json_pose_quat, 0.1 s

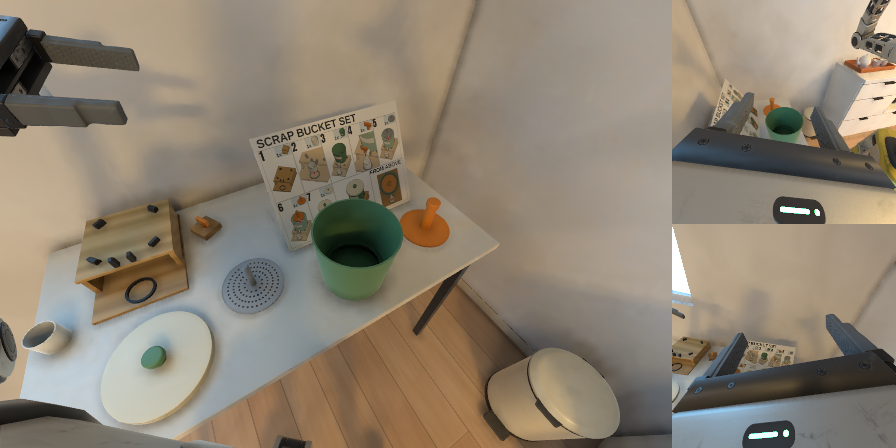R 390 -180 684, 81 58 -7, 55 -72 43, 110. L 359 272 478, 40 -89 -19, -91 -37 -20, 80. Base. Head 9 49. Camera 117 12 580, 65 10 -75, 15 -99 0
{"right": {"position": [0.390, -0.180, 0.684], "rotation": [0.059, -0.630, -0.372, -0.679], "gripper": 0.110}, "left": {"position": [0.359, 0.272, 0.478], "rotation": [0.287, 0.601, -0.484, 0.567], "gripper": 0.080}, "base": [0.000, 0.000, 0.000], "head": [0.150, 0.850]}

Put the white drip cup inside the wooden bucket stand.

{"right": {"rotation": [0.058, -0.630, -0.371, -0.679]}, "left": {"position": [0.351, 0.305, 0.461], "rotation": [0.236, 0.653, -0.454, 0.559]}, "head": [0.149, 0.849]}
